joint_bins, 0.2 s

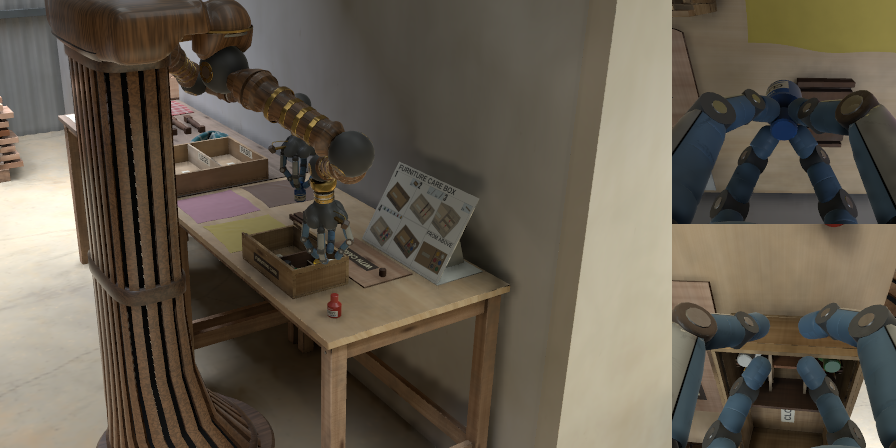R joints 77 76 -136 135 40 -67 -61, 378 -284 996, 9 4 -99, -70 71 -3, 43, tips 0 -31 179, 31 0 179, 0 31 179, -31 0 179. L joints 55 63 -106 112 59 -87 17, 567 195 1035, 0 0 -100, -71 71 0, 19, tips 0 19 179, 19 0 179, 0 -19 179, -19 0 179. Torso joints 599. Base. Camera -843 -2199 2045, 50 77 -39, 84 -54 1

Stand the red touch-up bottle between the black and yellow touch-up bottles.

136 138 123 128 134 136 119 55 128 128 128 128 128 128 128 128 128 128 128 128 119 123 128 136 124 125 144 5 128 128 128 128 128 128 128 128 128 128 128 128 127 128 128 128
